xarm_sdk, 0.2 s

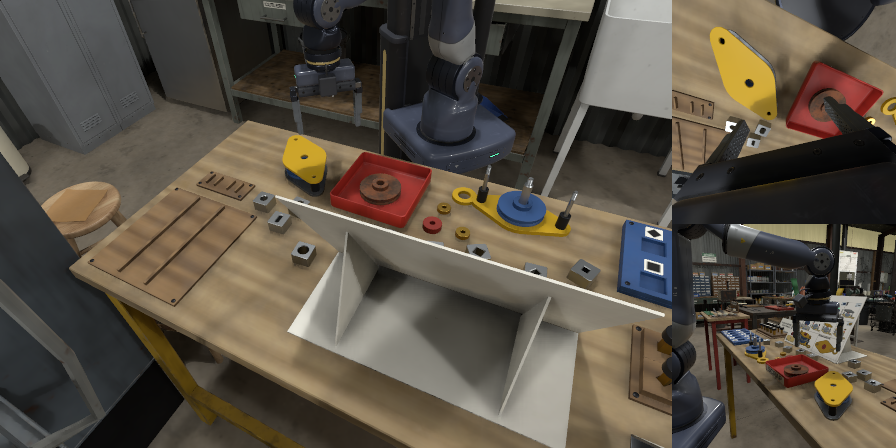R 188 -389 142, 8 -2 -100, 20 98 0, 110. Camera 916 -630 607, -67 22 -70, 36 93 -6
arm.set_servo_cartesian([188.4, -388.9, 142.5, -179.9, 4.5, 168.7])
arm.set_gripper_position(849)

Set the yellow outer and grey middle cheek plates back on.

arm.set_servo_cartesian([153.0, -427.7, 116.1, -179.2, 1.1, 175.2])
